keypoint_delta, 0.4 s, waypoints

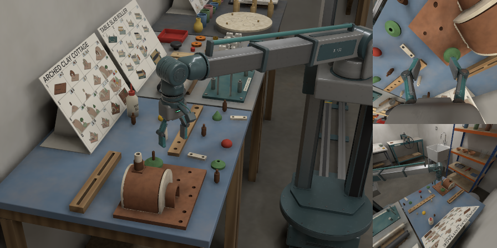R -43 817 1284, 0 100 0, -80 0 -60, 67. Base. Camera 942, 0 51 86, 100 0 0

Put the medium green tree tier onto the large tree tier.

R606523524513500481491501522
